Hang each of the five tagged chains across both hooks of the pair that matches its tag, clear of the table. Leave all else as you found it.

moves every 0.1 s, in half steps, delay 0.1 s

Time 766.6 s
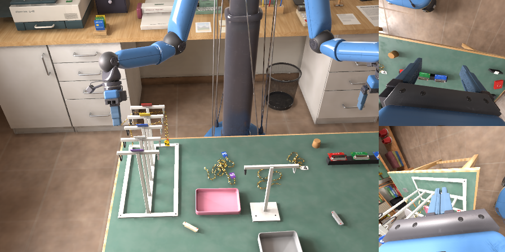C541 R431735516510586449499551586004e483694600 L672730530500600500600500500094e635695596

R516538501501494490500
R510526499502496494500
R504512500
hold
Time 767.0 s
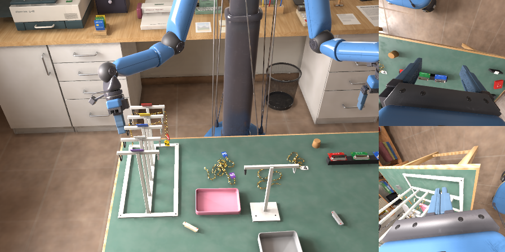C541 R434742516518585451499550586004e482693599 L672730530500600500600500500094e635695596

hold
hold
hold
hold
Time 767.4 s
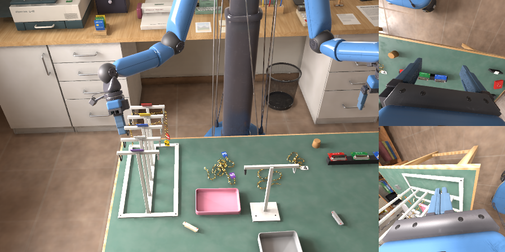C541 R434742516517585451499550586004e482693599 L672730530500600500600500500094e635695596

hold
hold
hold
hold
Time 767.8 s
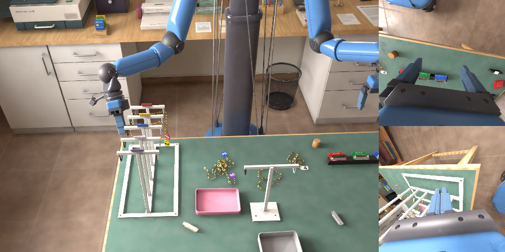C541 R434742516518585451499550586004e482693599 L672730530500600500600500500094e635695596

hold
hold
hold
R500500500500500498520
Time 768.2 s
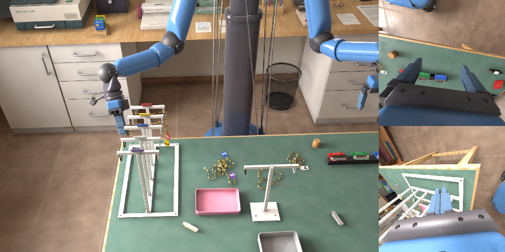C541 R434742516517585451499550586004e482693599 L672730530500600500600500500094e635695596

hold
R500500500500500500500
hold
hold
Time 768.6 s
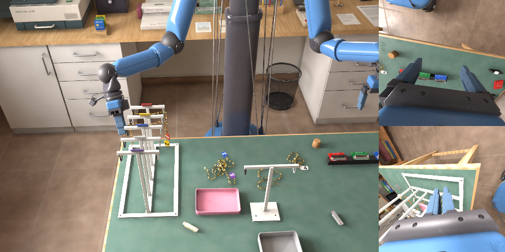C541 R434743516518585451499550586024e482693599 L672730530500600500600500500094e635695596

hold
hold
hold
hold
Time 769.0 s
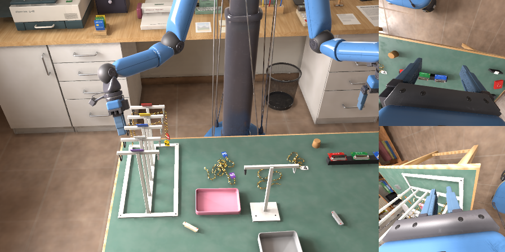C541 R434742516518585451499550586024e482693599 L672730530500600500600500500094e635695596

R482494503500500500493
R466486504
R458468504500498500500
R460450508502496502500
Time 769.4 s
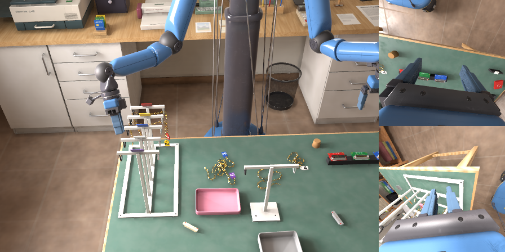C541 R429740517518585451499550586024e478691598 L672730530500600500600500500094e635695596

R478426507504494506500
R500408504504492508500
R512400501502492508500
R510396499501492512500
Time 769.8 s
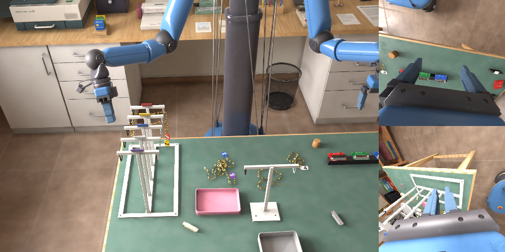C541 R426723518517587453493548587017e475689595 L672730530500600500600500500094e635695596

R508396498493494516500
R510396497487494521500
R518398497483494525500
R530406496481496525500
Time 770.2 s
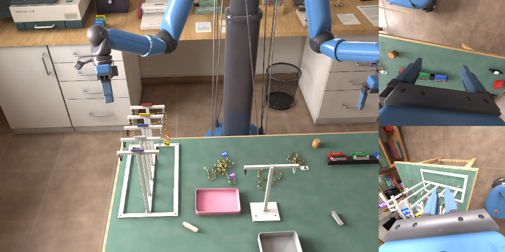C541 R428699517506585448481552584017e476689594 L672730530500600500600500500094e635695596

R558432497485494521500
R586458497491492517500
R600482498495492510500
R604496500496490506500
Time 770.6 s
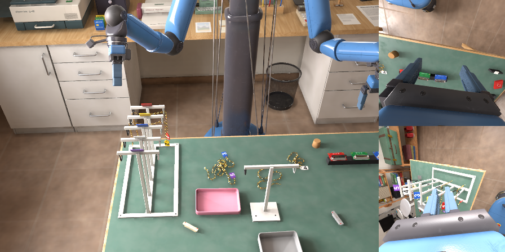C541 R442686517496580440469556577017e486693597 L672730530500600500600500500094e635695596

R604500500498490504500
R604500500498490504500
R604506500500490504500
R602514502504490502500
